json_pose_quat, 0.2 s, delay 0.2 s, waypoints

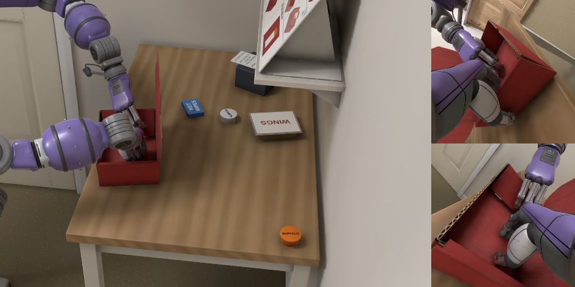R 608 -22 798, 21 6 -98, -17 98 2, 34, tips 14 25 123, 21 73 124, 4 75 125, -13 78 122. L 582 124 819, 47 7 -88, -17 98 -1, 44, tips 15 -17 124, 21 -77 125, 4 -76 125, -12 -77 122. Base. Camera 897 -1270 1892, -5 78 -63, 99 9 4
{"right": {"position": [0.608, -0.022, 0.798], "rotation": [0.105, -0.086, 0.990, 0.021], "gripper": 0.034, "thumb": [0.014, 0.025, 0.123], "index": [0.021, 0.073, 0.124], "middle": [0.004, 0.075, 0.125], "ring": [-0.013, 0.078, 0.122]}, "left": {"position": [0.582, 0.124, 0.819], "rotation": [0.243, -0.086, 0.966, 0.015], "gripper": 0.044, "thumb": [0.015, -0.017, 0.124], "index": [0.021, -0.077, 0.125], "middle": [0.004, -0.076, 0.125], "ring": [-0.012, -0.077, 0.122]}, "base": [0.000, 0.000, 0.000]}

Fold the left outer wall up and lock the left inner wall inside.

{"right": {"position": [0.609, -0.026, 0.783], "rotation": [0.103, -0.085, 0.991, 0.009], "gripper": 0.043, "thumb": [0.015, 0.018, 0.124], "index": [0.021, 0.076, 0.125], "middle": [0.004, 0.076, 0.125]}, "left": {"position": [0.594, 0.135, 0.807], "rotation": [0.123, -0.082, 0.987, 0.067], "gripper": 0.037, "thumb": [0.015, -0.024, 0.124], "index": [0.021, -0.078, 0.125], "middle": [0.004, -0.072, 0.125], "ring": [-0.012, -0.067, 0.122]}}
